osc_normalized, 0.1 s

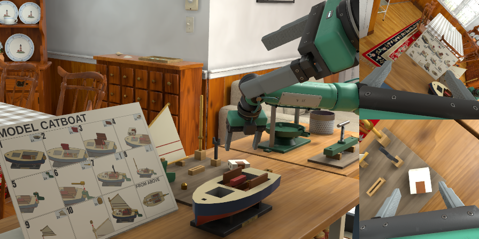R 539 -519 99, 15 -38 -91, -93 -38 0, 78. L 466 317 450, 83 -36 -43, -17 -89 42, 110. Camera 450 995 527, 18 -96 -23, -98 -19 2

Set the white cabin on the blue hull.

[0.003, -0.008, -0.010, 0.000, 0.000, 0.000, -0.42, 0.000, 0.000, 0.000, 0.000, 0.000, 0.000, -1.00]
